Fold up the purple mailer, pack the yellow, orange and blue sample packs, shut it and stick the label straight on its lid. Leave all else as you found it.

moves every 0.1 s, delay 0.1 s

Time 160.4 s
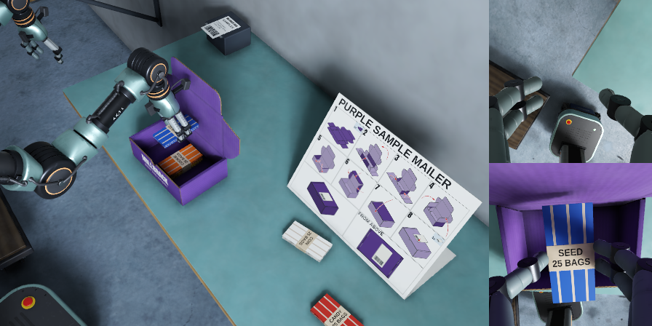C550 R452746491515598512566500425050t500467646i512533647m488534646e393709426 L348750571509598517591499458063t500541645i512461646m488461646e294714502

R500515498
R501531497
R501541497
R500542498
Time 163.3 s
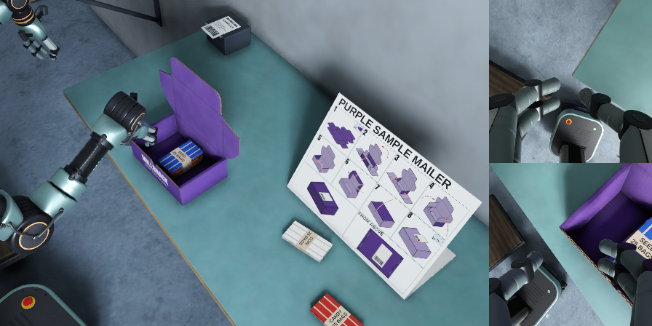C550 R423750487484586549599514508063t500460646i512539647m488539646e383724401 L348749571509598517591499458020t500518645i512481646m488481646e294714502

R473498495510475501500
R477498496509479501500 Lt500501500
R481498497507483500500
R490499499504491500500
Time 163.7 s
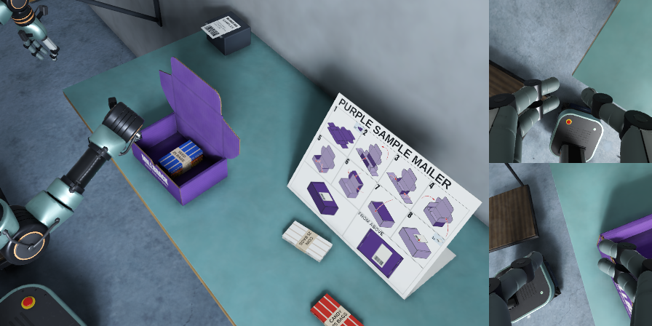C550 R411749485466578552590511542063t500460646i512539647m488539646e382725396 L348749571509598517591499458024t500521646i512480647m488480647e294714502

R496499499
hold
hold
hold
B504494497
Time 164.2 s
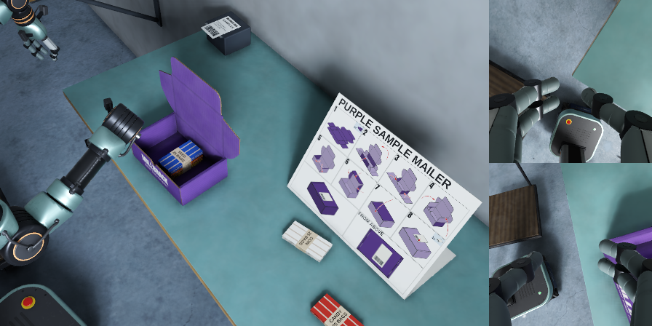C550 R410749485463577552588510547063t500460646i512539647m488539646e382725396 L348749571509598517591499458024t500521646i512480647m488480647e294714502

B511482491
B519470485
B526460480
B530454476
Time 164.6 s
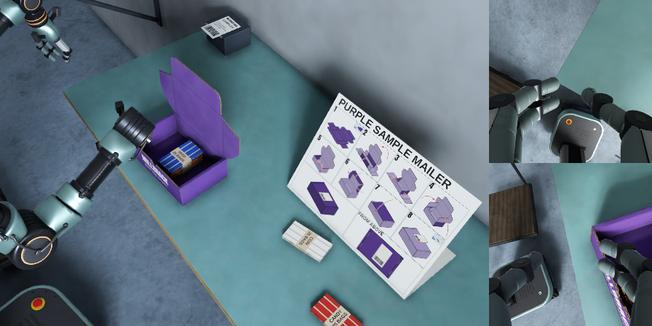C550 R421749480466578553589510544063t500460646i512539647m488539646e389725392 L362749569510598516589498455024t500521646i512480647m488480647e305714501

B532449474
B531450475
B528454476
B524461479
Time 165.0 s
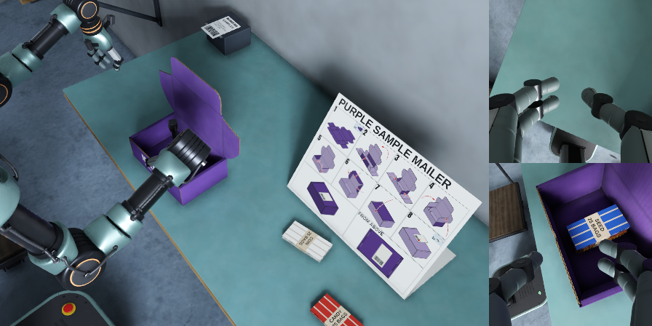C550 R454750467469577556592510537063t500460646i512539647m488539646e412725382 L402749559511598516586499448024t500521646i512480647m488480647e336714497

B518471484
B511482490
hold
hold
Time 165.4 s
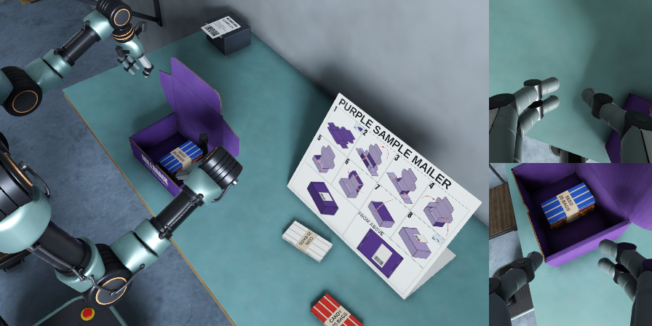C550 R469750457471577557594511533063t500460646i512539647m488539646e426725374 L422749552511598516583499445024t500521646i512480647m488480647e356714493

hold
hold
hold
hold
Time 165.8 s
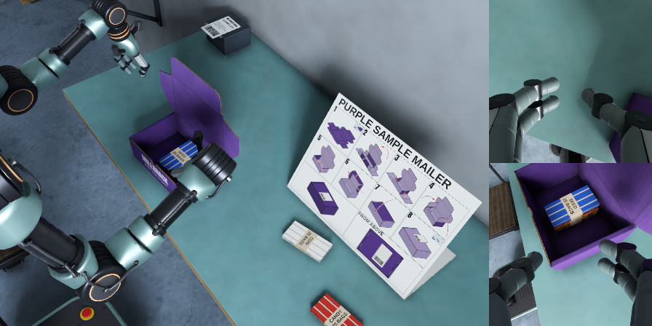C550 R466749459472577557594510533063t500460646i512539647m488539646e426725374 L418749553512598515583498445024t500521646i512480647m488480647e355714493

hold
hold
hold
hold
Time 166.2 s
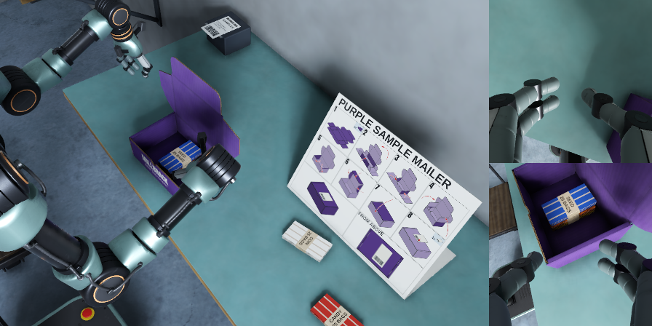C550 R468749458472577557594510533063t500460646i512539647m488539646e426725374 L420749553511598515583499445024t500521646i512480647m488480647e356714493

R481501504505490498500t500506500i500494500m500494500 L500496498500506495500
R465504510509479497500t500512500i500488500m500488500 L501492497501512490500
R458512514510476498500t500512500i500488500m500488500 L500488496502517486500
R460519514509477499500t500512500i500488500m500488500 L499485495502521484500
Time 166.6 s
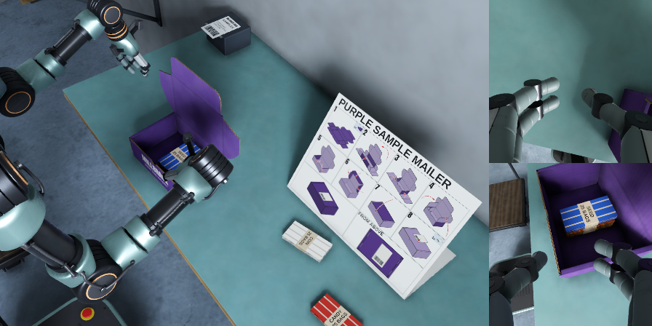C550 R458751461462573557585504552048t500468646i512532647m488532646e422726376 L421747552523596514575491435024t500521646i512480647m488480647e352715493

R475513509505485500500t500502500i500498500m500499500 L500484494501522483500
R491504503t500505499i500496499m500497500 L502483493501523482500
Rt500505500i500494500m500495500 L504481492501523482500
Ri500495500m500495500 L506479491500523483500
